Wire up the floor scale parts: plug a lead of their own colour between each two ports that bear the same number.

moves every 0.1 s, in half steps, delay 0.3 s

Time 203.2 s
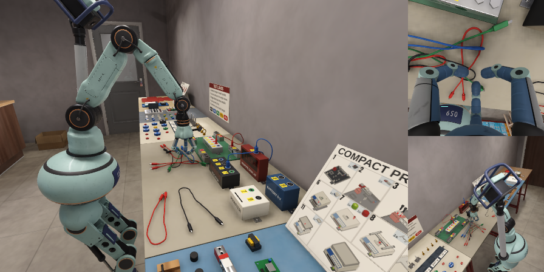C519 R478605492500600500499500400023t500478632i515509632m484509632e423474486

R500524500t500500501i503502502
R500548500
R502558502i502501501
R502556502
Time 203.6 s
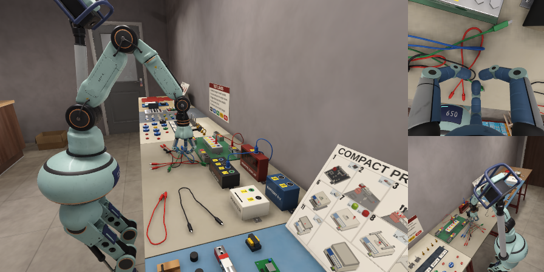C519 R478605492500600500499500400017t500481631i513508631m486508631e425475486

R500544502
R498532500
R498520500
R500512500
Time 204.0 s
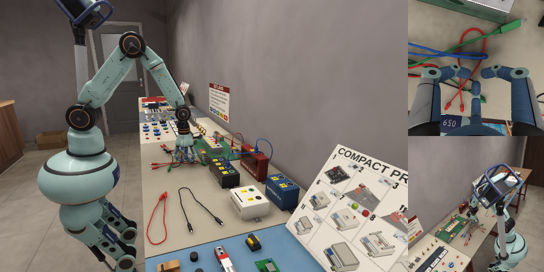C519 R478618492500600500499500400020t500481633i516509633m485509633e433482487

R500506500
hold
hold
hold
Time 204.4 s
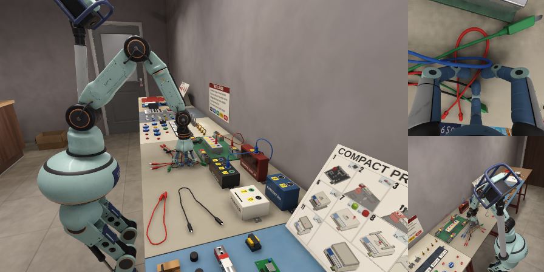C519 R478622492500600500499500400020t500481633i516509633m484509633e435484487

hold
Rt500505500i496497500m504498500
hold
Rt500505500i495497500m504497500
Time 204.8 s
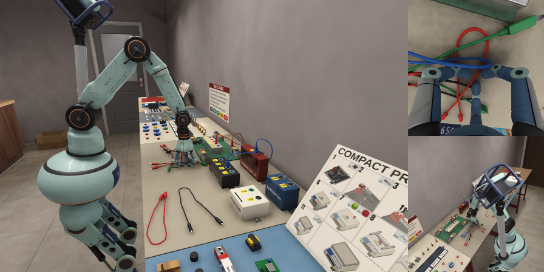C519 R478622492500600500499500400020t500481633i516509633m484509633e435484487

Rt500504500i495498500m504497500
Rt500504500i495498500m504497500
Rt500504500i495497500m505498500
Rt500505500i495497500m505497500
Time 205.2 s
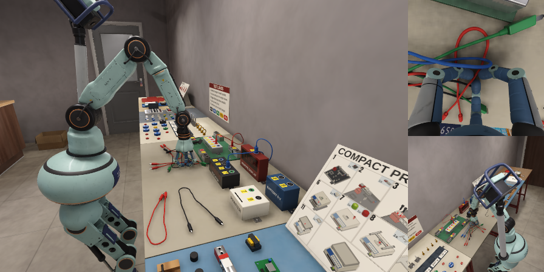C519 R478622492500600500499500400008t500488633i510506633m489506633e435484487

Rt500505499i495497499m505497499
Rt500504499i498499499m501499499
Rt500506496i492495494m508496494
Rt500510493i487492490m513493490
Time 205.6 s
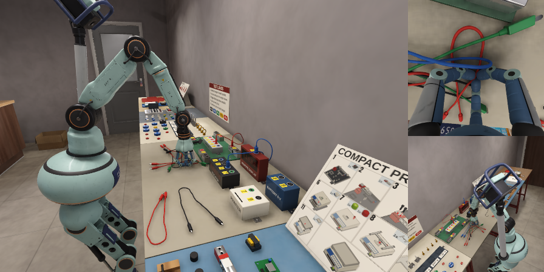C519 R478621492501600500499500400003t500490634i508505635m491505634e434483487

Rt500512490i483490485m517490486
R500502500m515491487
Rt500511492
Rt500510493i485490487m513493489
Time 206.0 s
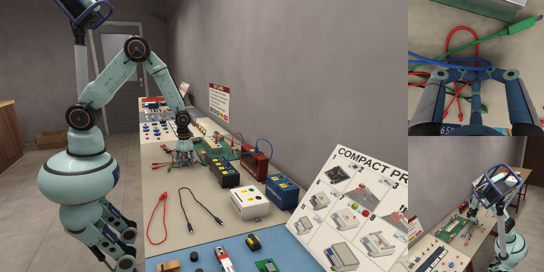C519 R478622492500600500499500400000t500493632i507505634m494503632e434484487

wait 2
R500494500
R500486500
R500480500
R500472500
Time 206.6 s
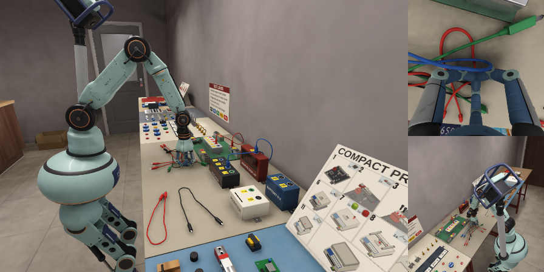C519 R478622492500600500499500400000t500493632i506504633m494503632e434483487

R502448500
R502422500
R502408498
R502406498
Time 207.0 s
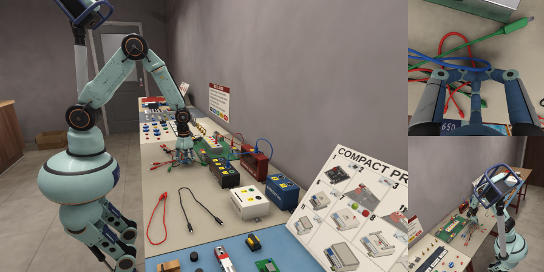C519 R478616492500600500499500400000t500493632i506504633m494503632e429479487

R504408498500502502500
R504408498
R504408500
R504408500
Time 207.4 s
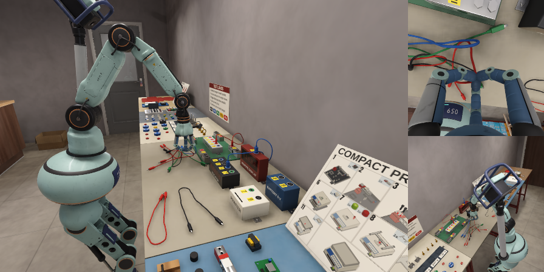C519 R478596492501600500498500400000t500493632i506504633m494503632e416470485

R504406498
R504408498
R506406498
R506408498
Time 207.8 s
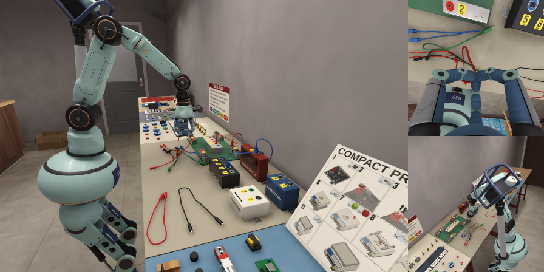C519 R479575492500600500498500400000t500493632i506504633m494503632e405464484

R504408498
R504408500
R504406500
R506410498
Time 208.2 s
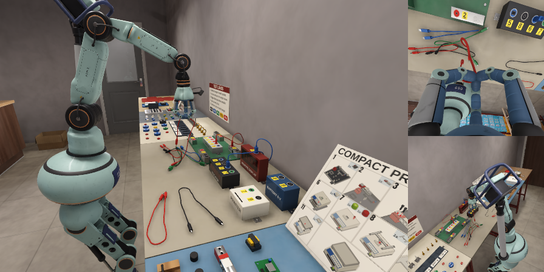C519 R480554491500600500498500400000t500493632i506504633m494503632e398461483

R506420498
R504432498
R502450500
R500468500
